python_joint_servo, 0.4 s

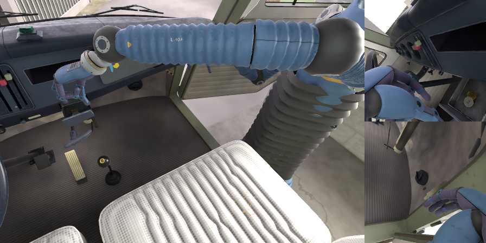R joints 23 7 -23 116 1 -101 24, 663 -82 -6, 0 0 -100, 100 0 0, 116, tips 15 -27 139, 23 111 142, 6 111 142, -11 111 137. L joints -53 135 31 61 100 -37 38, 943 693 299, 16 7 -98, -90 -40 -17, 24, tips 17 -15 144, 15 -74 142, 5 -34 82, -9 -31 70. Torso joints 426. Camera 552 1073 752, 10 -66 -74, -96 -25 9
right.servo_j([0.408, 0.119, -0.404, 2.032, 0.010, -1.757, 0.423])
right.gripper.move(0.116)
right.move_thumb(0.015, -0.027, 0.139)
right.move_index(0.023, 0.111, 0.142)
right.move_middle(0.006, 0.111, 0.142)
right.move_ring(-0.011, 0.111, 0.137)
left.servo_j([-0.922, 2.350, 0.549, 1.057, 1.745, -0.639, 0.659])
left.gripper.move(0.024)
left.move_thumb(0.017, -0.015, 0.144)
left.move_index(0.015, -0.074, 0.142)
left.move_middle(0.005, -0.034, 0.082)
left.move_ring(-0.009, -0.031, 0.070)
torso.move(0.426)

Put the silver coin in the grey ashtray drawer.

right.servo_j([0.408, 0.119, -0.404, 2.031, 0.011, -1.756, 0.423])
left.servo_j([-0.901, 2.332, 0.540, 1.081, 1.734, -0.644, 0.662])
left.gripper.move(0.031)
left.move_thumb(0.016, -0.005, 0.141)
left.move_index(0.015, -0.077, 0.142)
left.move_middle(0.005, -0.035, 0.081)
left.move_ring(-0.009, -0.032, 0.070)
